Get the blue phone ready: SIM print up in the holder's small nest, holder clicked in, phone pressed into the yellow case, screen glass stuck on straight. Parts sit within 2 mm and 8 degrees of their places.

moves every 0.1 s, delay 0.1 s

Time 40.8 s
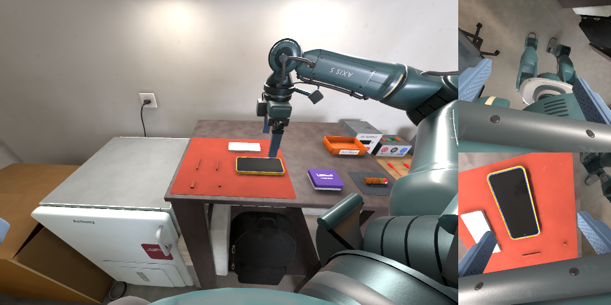C538 R529567346499600501497501400110e598527318 L443534254500600500586500551110e390493204 E470538

hold
hold
hold
hold
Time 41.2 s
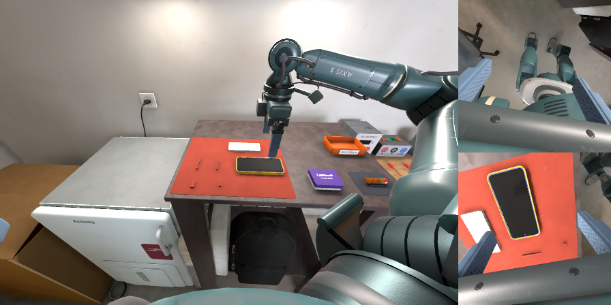C538 R529567346499600501497501400110e598527318 L443534254500600500586500551110e390493204 E470538

done
